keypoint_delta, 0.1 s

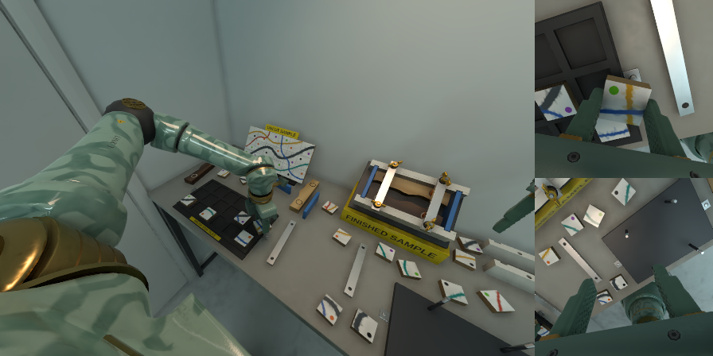R 402 241 144, -1 100 0, 52 1 -85, 64. L -17 482 357, 0 100 -1, 43 -1 -90, 45. Base. Head 36 39. Camera 548, 0 63 78, 100 0 0

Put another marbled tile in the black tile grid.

R500500500 L474499545477501503520501495 B500500500
